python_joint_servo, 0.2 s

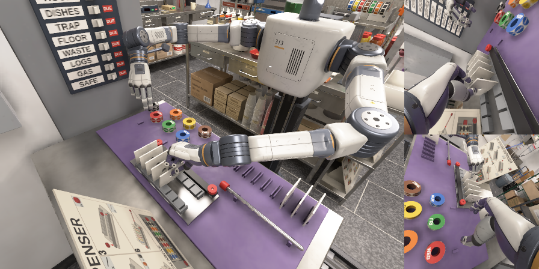R joints 80 58 -73 85 104 -67 -35, 603 -288 165, 0 0 -100, 53 85 0, 72, tips 15 3 124, 23 90 125, 7 90 126, -10 40 66, -21 39 60. L joints 78 24 -87 65 118 -32 -72, 712 -2 95, 43 -25 -87, -7 95 -31, 0, tips 15 -40 124, 17 -54 125, 7 -45 63, -10 -43 56, -22 -42 51. Torso joints 721. Base. Camera 930 323 568, -55 -53 -65, -71 70 4
right.servo_j([1.402, 1.011, -1.269, 1.479, 1.817, -1.174, -0.608])
right.gripper.move(0.072)
right.move_thumb(0.015, 0.003, 0.124)
right.move_index(0.023, 0.090, 0.125)
right.move_middle(0.007, 0.090, 0.126)
right.move_ring(-0.010, 0.040, 0.066)
right.move_little(-0.021, 0.039, 0.060)
left.servo_j([1.357, 0.415, -1.512, 1.132, 2.068, -0.555, -1.260])
left.gripper.move(0.000)
left.move_thumb(0.015, -0.040, 0.124)
left.move_index(0.017, -0.054, 0.125)
left.move_middle(0.007, -0.045, 0.063)
left.move_ring(-0.010, -0.043, 0.056)
left.move_little(-0.022, -0.042, 0.051)
torso.move(0.721)
base.move(0.000, 0.000, 0.000)

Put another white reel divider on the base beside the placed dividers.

right.servo_j([1.402, 1.010, -1.269, 1.476, 1.818, -1.174, -0.610])
right.gripper.move(0.071)
right.move_ring(-0.010, 0.041, 0.065)
left.servo_j([1.452, 0.358, -1.653, 1.109, 2.007, -0.555, -1.145])
left.move_thumb(0.017, -0.050, 0.121)
left.move_index(0.018, -0.044, 0.122)
left.move_ring(-0.010, -0.044, 0.055)
